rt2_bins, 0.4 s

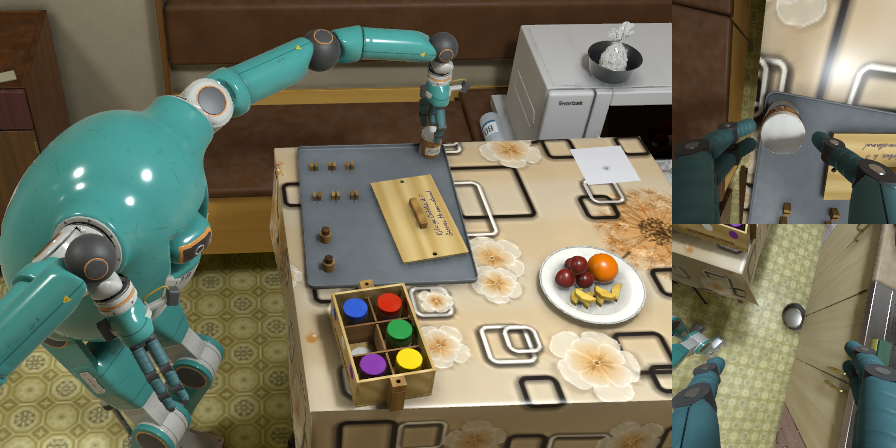R 286 -377 1083, 39 -1 -92, 62 -73 28, 126, tips 0 -75 146, 12 74 147, -12 74 147. L 484 681 834, 2 -2 -100, 51 -86 3, 60, tips 0 39 145, 12 -38 146, -12 -38 147. Base. Camera 770 -1122 2241, -20 69 -70, 95 31 3

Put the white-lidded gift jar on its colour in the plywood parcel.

0 128 128 128 128 128 128 0 128 128 128 128 128 128 128 128 128 128 128 123 128 128 128 149 128 125 128 128 132 128 128 132 128 128 128 128
